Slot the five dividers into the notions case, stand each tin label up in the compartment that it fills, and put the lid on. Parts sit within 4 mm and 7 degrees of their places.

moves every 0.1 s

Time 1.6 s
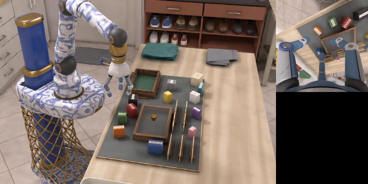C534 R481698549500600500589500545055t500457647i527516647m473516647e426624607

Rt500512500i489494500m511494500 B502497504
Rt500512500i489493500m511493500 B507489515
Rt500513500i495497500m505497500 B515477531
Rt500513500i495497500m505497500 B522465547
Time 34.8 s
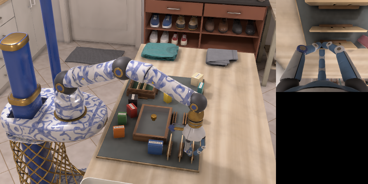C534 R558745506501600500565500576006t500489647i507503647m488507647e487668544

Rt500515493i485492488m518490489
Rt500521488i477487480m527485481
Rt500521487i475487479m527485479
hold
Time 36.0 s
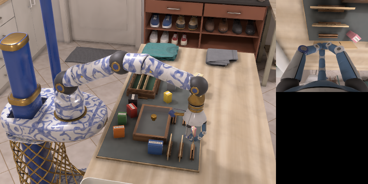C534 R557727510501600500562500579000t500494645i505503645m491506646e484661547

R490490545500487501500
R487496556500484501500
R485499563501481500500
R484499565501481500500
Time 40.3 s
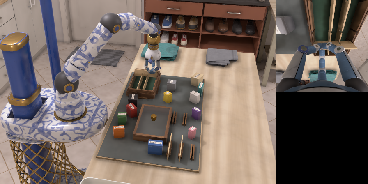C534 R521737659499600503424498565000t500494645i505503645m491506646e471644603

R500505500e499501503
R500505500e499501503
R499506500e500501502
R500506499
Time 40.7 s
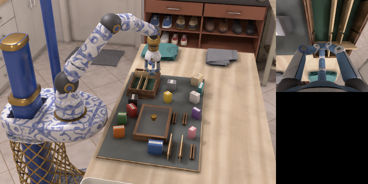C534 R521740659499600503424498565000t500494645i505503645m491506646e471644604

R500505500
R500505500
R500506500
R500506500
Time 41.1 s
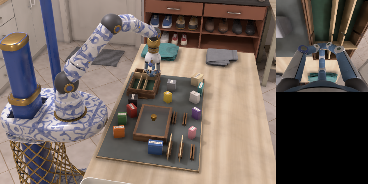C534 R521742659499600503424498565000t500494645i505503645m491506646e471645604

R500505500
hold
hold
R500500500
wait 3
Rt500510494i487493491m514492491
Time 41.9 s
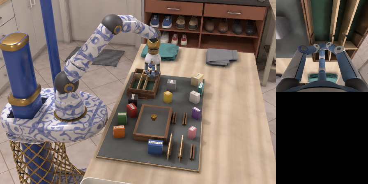C534 R521744659499600503424498565000t500494645i505503645m491506646e472646604

Rt500499500i499500500m501500500
Ri501500500m499500500
Rt500499500i501501500m499500500
Rt500499499i501501499m499500499
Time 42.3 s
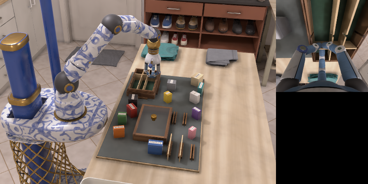C534 R521744659499600503424498565005t500491646i507504646m488507647e472646604

Rt500498499i502501499m499501499
Rt500494500i506504500m497502499
Rt500493501i507504501m496502500
Rt500495501i505503501m498501501
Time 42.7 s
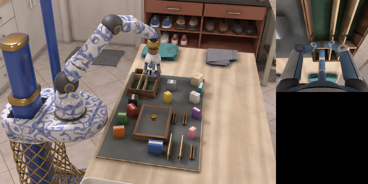C534 R521744659499600503424498565015t500485646i513507646m485509646e472646604

Rt500498501m500500501
hold
Ri501501501
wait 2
Ri501502501
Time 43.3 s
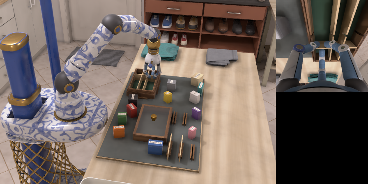C534 R521744659499600503424497565016t500484646i514507646m486508647e472646604

R500497500
R500491500
R500481498i501500500
R500470495500501500500i500499500
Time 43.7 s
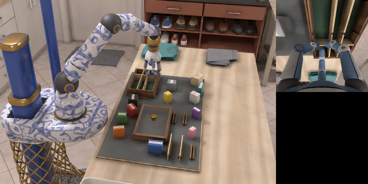C534 R521738658499600503424498565017t500484646i514509647m486508647e471644603

R502468486500504500500
R504474475500508500500
R506485462500512501500
R508493449500515501500
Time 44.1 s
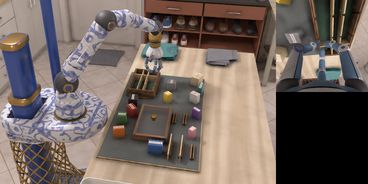C534 R523729646499600503434497575017t500484646i514508647m486508647e466638597

R509498441499517501500
R510499438499518501500
R510500436499519500500
R510500435499520500500
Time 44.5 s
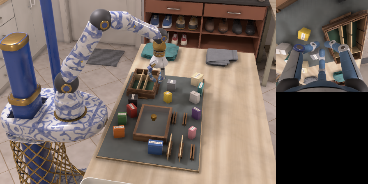C534 R528729620500600503456497590017t500484646i514508647m486508647e462634587

R509500436498519501500
R510500435499519501500
R510500437499519500500
R510499437499519500500
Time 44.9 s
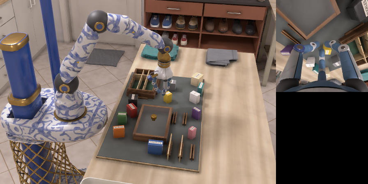C534 R532729593500600502483498598017t500484646i514508647m486508647e460632579

R509500437499519500500
R509500436499519500500
R510500435499519500500
R510500436499519500500e510507486
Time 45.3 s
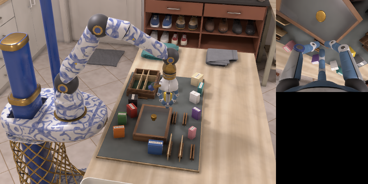C534 R536729566500600502511498599017t500484646i514508647m486508647e462633571

R510500436499519500500
R510500436498519500500
R509500435498519500500
R509500436499519500500
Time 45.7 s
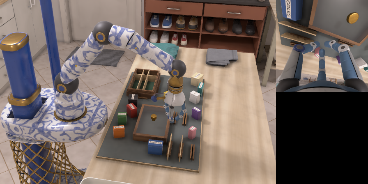C534 R541729539500600501538499593017t500484646i514508647m486508647e468638564

R509500438499519500500
R509500441499518499500
R508501448499516499500
R506503457499513499500
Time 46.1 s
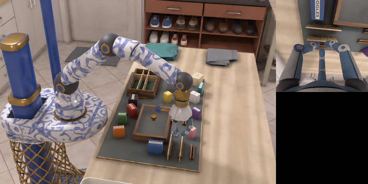C534 R545729515500600500560500580017t500484646i514508647m486508647e475646553

R505509470499509500500
R502516483499505500500
R501518493
R500515498
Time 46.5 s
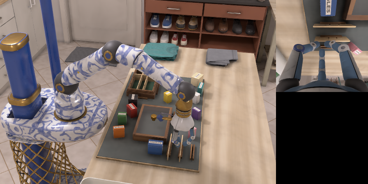C534 R546735508500600500565500576017t500484646i514508647m486508647e478652549

R500509500
hold
hold
hold
R500500500
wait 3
R500503500
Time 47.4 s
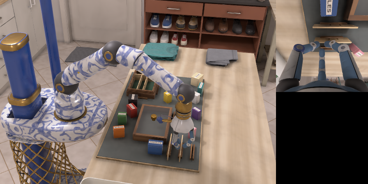C534 R546737508500600499565500576017t500484646i514508647m486508647e478652549

R501507501
R501512501501500501500
R500516500
R499516500
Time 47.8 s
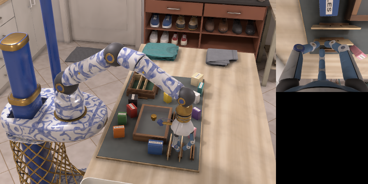C534 R546742509499600500565500576017t500484646i514508647m486508647e480655548

R499513500t500502500i497498500m502499500
R500508500t500505500i495497500m504497500
R500504500i495497499m504497500
Rt500505500i494497499m505497500
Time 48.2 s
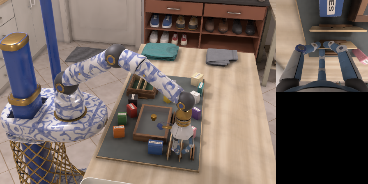C534 R546745509499600500565500576010t500487646i511506647m488507647e481656547

Rt500505500i495497500m505498500
Rt500505500i499500500m500500499
Rt500505500m500500499
Rt500505497i493496496m509495496
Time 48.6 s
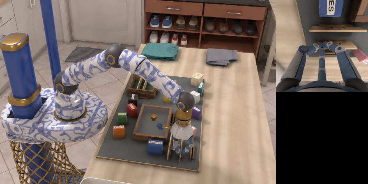C534 R546745509499600500565500576005t500492647i508505647m488507647e481656548

Rt500512493i482490489m520489489
Rt500519487i474485480m528484480
Rt500520486i473485478m529483477
hold
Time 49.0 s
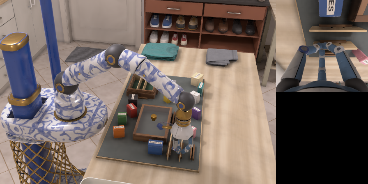C534 R546745509499600500565500576000t500494646i505502646m491505647e481656548

hold
R500494500
R499486500
R499473504500499500500
R498462509500497500500
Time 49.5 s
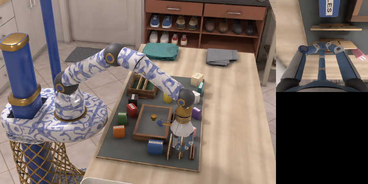C534 R546740509499600500564500577000t500493646i505502646m491505647e479653548

R496460521500494500500
R494464533500490500500
R493475547500485500500
R491487556501482500500
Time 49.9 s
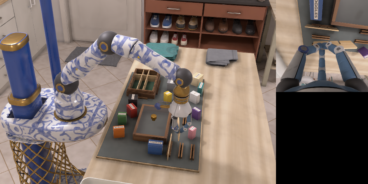C534 R543725522500600500553500585000t500493646i505502646m491505647e472643556

R490495561501480500500
R489498563501480500500
R488500564501480501500
R488500564501480501500
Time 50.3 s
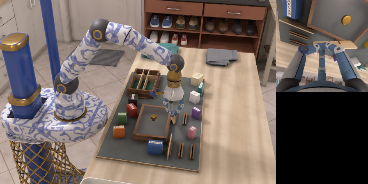C534 R538724548500600500526500597000t500493646i505502646m491505647e464635566

R489500563501480500500
R489499563501480500500e488491521
R489499564501479500500
R489500564501480500500
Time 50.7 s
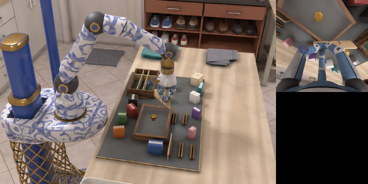C534 R533724575500600501496499600000t500493646i505502646m491505647e458631574

R489500562501480500500
R489499563501480500500
R489500563501480500500
R489500563501480500500
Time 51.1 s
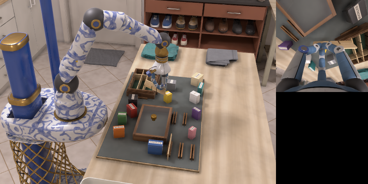C534 R528724602500600501468499595000t500493646i505502646m491505647e457630581

R489500563501480499500
R489500563501480499500
R489499563501480500500
R489500561501480500500
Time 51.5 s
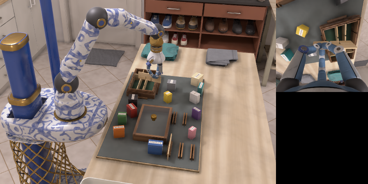C534 R524724628501600502441499581000t500493646i505502646m491505647e459632588

R490502554501483500500
R492505543501486499500
R495511530501490499500
R497517519501494500500
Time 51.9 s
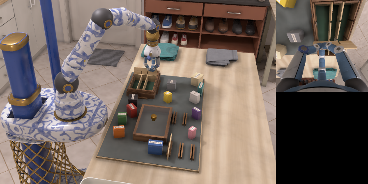C534 R520727647501600502425499567000t500493646i505502646m491505647e463636595

R499517508
R499513502
R500506499500500499500
hold
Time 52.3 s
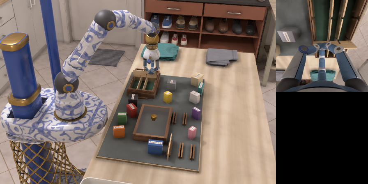C534 R520732649501600502424499565000t500493646i505502646m491505647e465638597

hold
hold
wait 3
R499501500501500501500
R499503500502501502500
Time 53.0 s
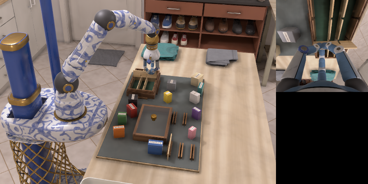C534 R520732649500600503424498565000t500493646i505502646m491505647e465638596

R500504500502501503500
R500504500
R500505500
R499505500
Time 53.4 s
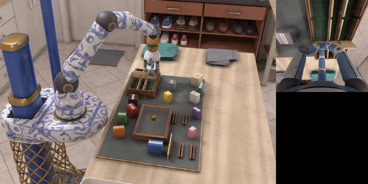C534 R519735649498600505425495566000t500493646i505502646m491505647e467639596

R500505500
R500505500
R500506500
R499506500
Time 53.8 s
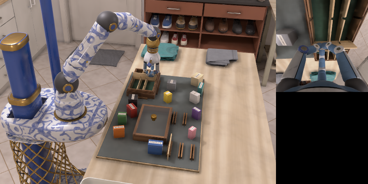C534 R519737649498600505425495566000t500493646i505502646m491505647e468639596

R499505500
R500505499
R500506499
R500506500
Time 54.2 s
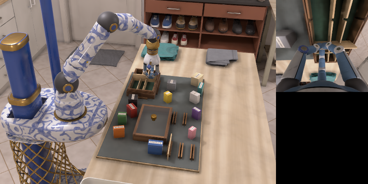C534 R519740649498600505425495566000t500493646i505502646m491505647e468640597

R500506500
R500505500
R500505500
R500505500
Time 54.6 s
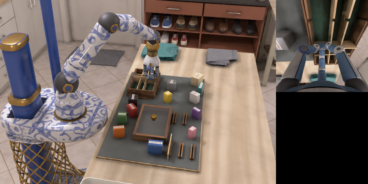C534 R519742649498600505425495566000t500493646i505502646m491505647e469641597

R500506500
hold
hold
R500500500
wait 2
Rt500518488i477487481m526485480
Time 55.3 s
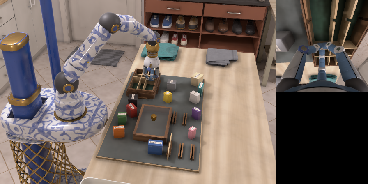C534 R519743649498600505425495566000t500493646i505502646m491505647e470641598

Rt500508496i489494493m513493493
Rt500499500i500500501m500500501
Ri501501500m499500500
Rt500499499i501501499m499501499
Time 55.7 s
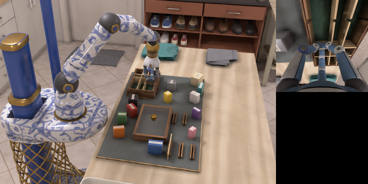C534 R519743649498600505425495566004t500491647i507502647m489506648e470641597

Rt500499499i501501499m499501499
Rt500497499i502502499m498502499
Rt500494500i506504500m496502499
Rt500494501i506505501m497501500
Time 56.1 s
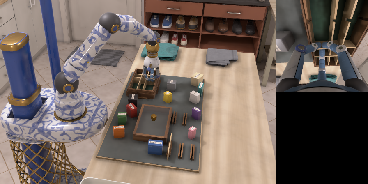C534 R519743649498600505425495566010t500488645i510504645m487508647e470641598

Rm499500500
Rt500499501i502502501
Rm501500500
hold
hold
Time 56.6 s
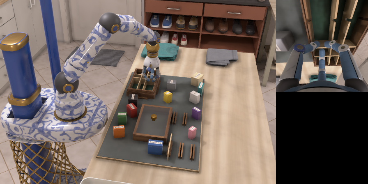C534 R519743650498600505425495566016t500484647i513508646m486508647e470641598

R500493499
R500485499
R500474497500502500500
R501468494500505500500
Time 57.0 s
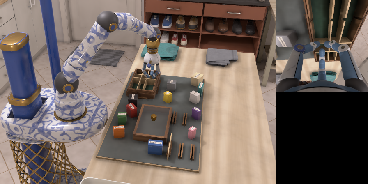C534 R519736649498600505426495567016t500484647i514508647m486508647e468639596

R501472486499511500500
R502482477499517501500
R503491467499524502500
R504497462499528502500
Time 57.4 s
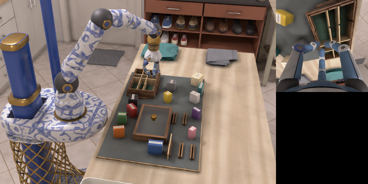C534 R521729638498600504448495585016t500484647i514508647m486508647e462635592

R504500458499531501500
R504500458499532501500
R504500458499532501500
R504500457498532501500
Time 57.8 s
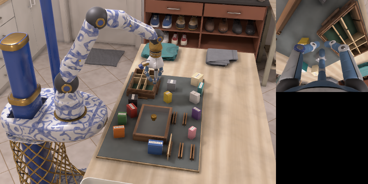C534 R522729620499600504492496600016t500484647i514508647m486508647e458631587

R504500457498532502500
R504499458499532501500
R504500457499532501500
R504500457499532501500
